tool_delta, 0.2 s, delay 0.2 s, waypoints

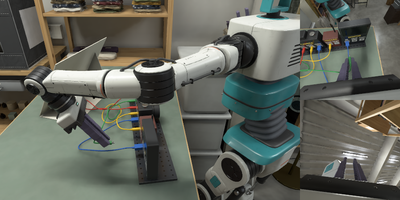R 422 143 1038, -39 -92 -6, -92 38 15, 26. L -141 453 519, 54 84 8, 15 0 -99, 11. Base. Camera 549, 0 51 86, 100 -1 0

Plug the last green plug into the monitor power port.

R500500500500500499500 L508520513500500500489 B500500500
